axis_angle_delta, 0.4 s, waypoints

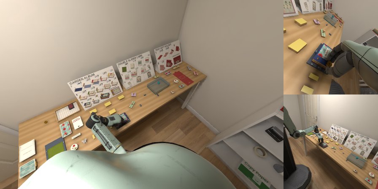R 287 420 59, 2 -1 -100, 92 -40 2, 25, tips 18 33 148, 31 76 149, 9 78 150, -13 52 67. Base. Head 33 52. Camera 93 41 928, 52 34 -79, 54 -84 0

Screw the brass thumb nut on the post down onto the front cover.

position: 0.0 0.0 0.1; rotation: -0.01 0.01 1.00 35.8; gripper: 2.6; thumb: 0.1 0.0 0.1; index: 0.0 0.2 0.1; middle: 0.0 0.2 0.0; ring: 0.0 -0.1 0.6
base: 0.0 0.0 0.0
